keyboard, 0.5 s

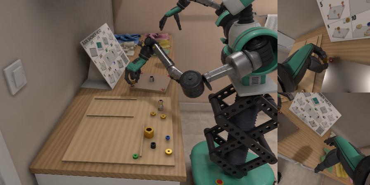R 190 386 1502, 0 100 0, -100 0 10, 96, tips 15 -12 123, 21 106 124, 4 106 125, -13 107 122, -28 104 102. L -45 569 1140, 0 100 0, 91 0 42, 17, tips 15 -30 124, 24 -63 125, 6 -62 125, -10 -43 56, -22 -42 51. Base. Camera 625, -1 49 87, 100 3 0

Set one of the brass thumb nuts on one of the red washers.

L> a1 f2 w4 x15
